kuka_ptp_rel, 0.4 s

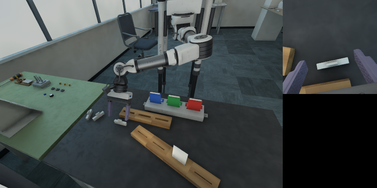R joints -21 93 99 95 117 72 -76, 833 -249 61, 50 -4 -86, -9 -100 0, 82. Torso joints 612. Base. Camera 1205 16 523, -74 -27 -62, -27 96 -9

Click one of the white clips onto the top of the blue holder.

PTP_REL {A1 0.48, A2 -1.31, A3 1.27, A4 -0.26, A5 1.75, A6 -0.30, A7 -1.87}
